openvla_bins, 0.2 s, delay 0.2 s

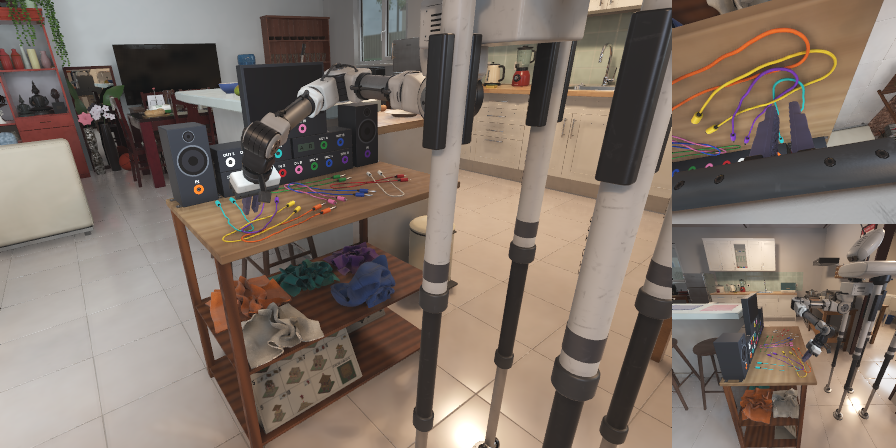R -221 -41 977, -28 62 73, -81 26 -53, 14. Base. Camera 1209, -5 -92 -39

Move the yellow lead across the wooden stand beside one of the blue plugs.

133 126 136 129 153 139 32 128 128 128
